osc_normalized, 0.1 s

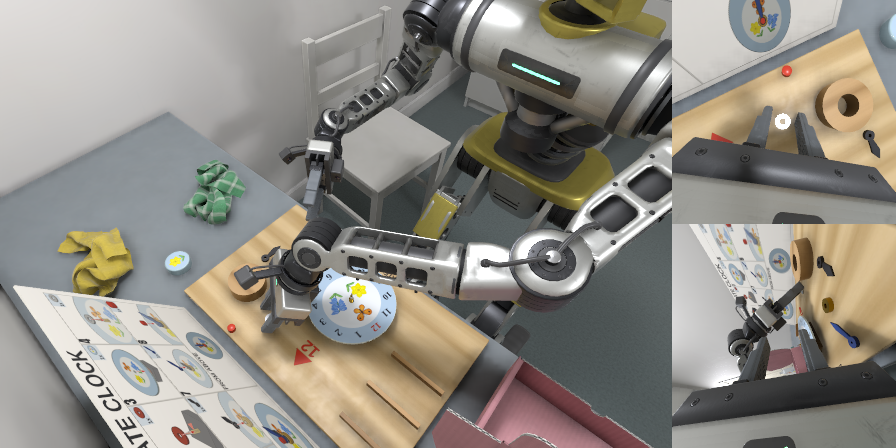R 367 -216 811, 80 57 -16, -13 -9 -99, 41. L 545 -134 736, 37 -27 -89, -58 -81 0, 33. Base. Camera 693 193 1387, -44 -46 -77, -72 70 -1

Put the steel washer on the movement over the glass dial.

[0.000, 0.000, 0.000, 0.000, 0.000, 0.000, 0.25, 0.001, 0.000, -0.002, 0.000, 0.000, 0.000, 0.48, 0.000, 0.000, 0.000]
